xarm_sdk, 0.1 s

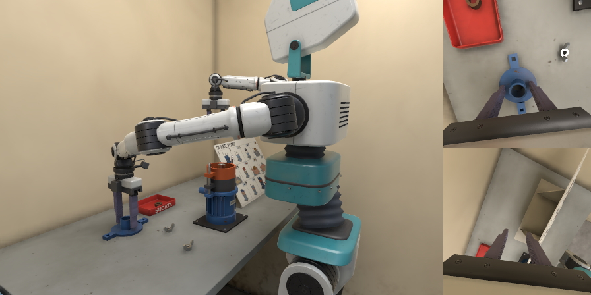R 566 -300 302, 0 0 -100, -97 -26 0, 50. L 596 242 30, 0 0 -100, -100 3 0, 66. Base. Camera -190 880 457, 51 -84 -16, -85 -52 1
right.set_servo_cartesian([565.8, -300.5, 302.5, -180.0, -0.1, -75.0])
right.set_gripper_position(334)
left.set_servo_cartesian([596.4, 242.0, 30.3, -179.9, 0.0, -91.7])
left.set_gripper_position(441)
base.move(0.0, 0.0, 0.0)

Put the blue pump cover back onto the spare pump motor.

right.set_servo_cartesian([565.7, -300.4, 302.6, -180.0, 0.0, -75.0])
left.set_servo_cartesian([596.4, 242.0, 28.3, -179.9, 0.0, -91.7])
left.set_gripper_position(176)
base.move(-0.1, 0.0, 0.0)
